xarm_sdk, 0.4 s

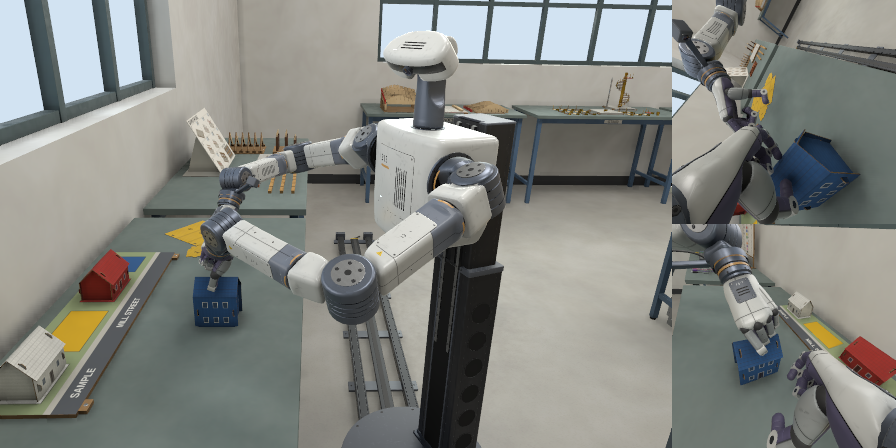R 494 -211 108, -16 39 -91, 92 39 0, 32, tips 15 15 109, 16 79 109, 6 43 74, -10 40 66, -21 39 60. L 552 -92 96, 32 -15 -94, 38 92 -2, 17, tips 16 -26 105, 17 -72 107, 6 -44 66, -10 -42 59, -22 -41 53. Base. Camera 721 1020 673, -37 -86 -36, -92 39 2
right.set_servo_cartesian([493.8, -211.1, 108.4, 179.8, -24.8, 112.8])
right.set_gripper_position(280)
right.move_thumb(15.5, 14.8, 108.6)
right.move_index(15.5, 79.5, 108.9)
right.move_middle(6.4, 43.3, 74.1)
right.move_ring(-9.8, 40.2, 66.0)
right.move_little(-21.4, 39.2, 59.7)
left.set_servo_cartesian([551.9, -92.3, 95.5, -179.0, 20.3, 157.9])
left.set_gripper_position(151)
left.move_thumb(16.0, -26.0, 105.0)
left.move_index(16.8, -71.6, 106.9)
left.move_middle(6.5, -44.5, 66.4)
left.move_ring(-9.8, -41.5, 58.8)
left.move_little(-21.6, -40.7, 53.5)
base.move(0.0, 0.0, 0.0)

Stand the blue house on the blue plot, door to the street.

right.set_servo_cartesian([500.6, -198.5, 121.9, 178.4, -20.0, 121.9])
right.set_gripper_position(404)
right.move_thumb(15.5, 4.3, 123.0)
right.move_index(15.5, 88.5, 123.9)
right.move_middle(6.4, 43.3, 74.5)
right.move_ring(-9.9, 40.3, 66.3)
right.move_little(-21.4, 39.3, 60.1)
left.set_servo_cartesian([552.6, -88.3, 103.7, -179.1, 20.0, 157.9])
left.set_gripper_position(157)
left.move_thumb(16.0, -24.5, 105.1)
left.move_index(16.8, -72.1, 106.9)
left.move_ring(-9.9, -41.7, 58.7)
left.move_little(-21.4, -40.7, 53.4)
base.move(-0.1, -0.1, 0.0)
